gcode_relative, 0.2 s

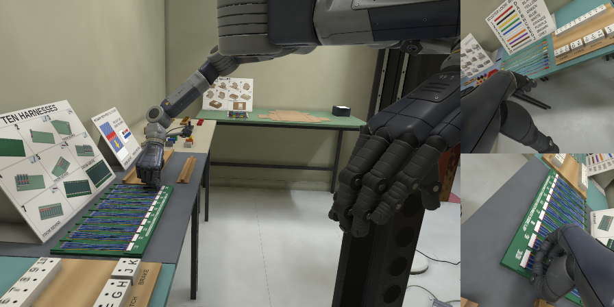R 458 -355 5, 0 0 -100, 37 93 0, 0, tips 17 39 105, 20 51 107, 7 44 68, -10 42 60, -21 41 54. L 302 380 274, 0 0 -100, -100 0 0, 96, tips 15 12 123, 21 -106 124, 4 -106 125, -13 -107 122, -28 -104 102. Base. Camera 559 603 411, -33 -90 -28, -94 33 4

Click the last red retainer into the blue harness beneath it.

T1 G91 G1 X0.5 Y-1.3 Z10.2
T1 M100 (thumb) -0.3 -6.4 2.7
T1 M100 (index) -1.2 7.6 2.1
T1 M100 (middle) 0.0 -0.3 2.6
T1 M100 (ring) 0.1 -1.0 0.9
T1 M100 (little) -0.5 -1.0 0.8
